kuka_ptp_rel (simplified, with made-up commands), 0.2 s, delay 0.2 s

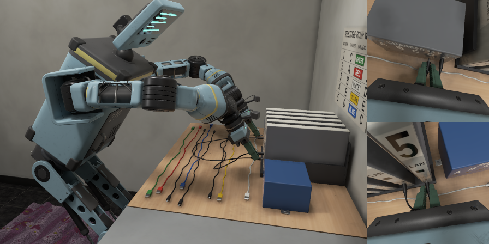R joints 131 22 -110 89 -116 61 -102, 666 -92 69, 57 2 -82, 2 -100 -1, 10. L joints 132 45 -115 98 -120 53 -112, 660 265 45, 58 1 -81, 1 -100 0, 10. Torso joints 330. Base. Camera 684 -1249 509, -23 94 -27, 97 24 1

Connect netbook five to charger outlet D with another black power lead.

R: GRIP(0.3)
L: PTP_REL {A1 -0.02, A2 -0.05, A3 0.01, A4 -0.13, A5 0.06, A6 -0.04, A7 -0.09}
L: GRIP(0.0)
